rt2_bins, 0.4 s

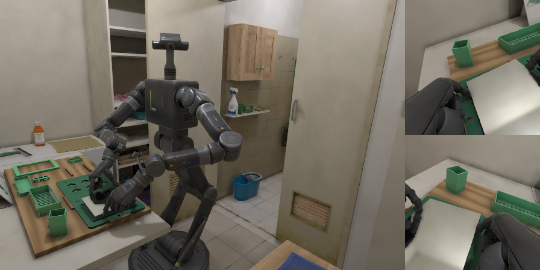R 450 161 900, 0 39 -92, 100 -2 0, 64, tips 16 -9 122, 15 97 126, 6 43 75, -10 40 66, -21 39 59. L 452 310 900, 0 -39 -92, -100 1 0, 68, tips 15 11 122, 15 -101 125, 6 -44 74, -10 -40 66, -22 -39 59. Base. Camera 820 1147 1426, -66 -70 -26, -73 68 3

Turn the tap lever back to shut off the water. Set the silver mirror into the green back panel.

0 128 128 128 128 128 128 87 128 128 128 128 128 128 128 128 128 128 128 128 128 128 128 128 128 128 128 128 128 118 127 128 127 128 130 129 128 128 128 128 128 128 128 128 128 128 128 128
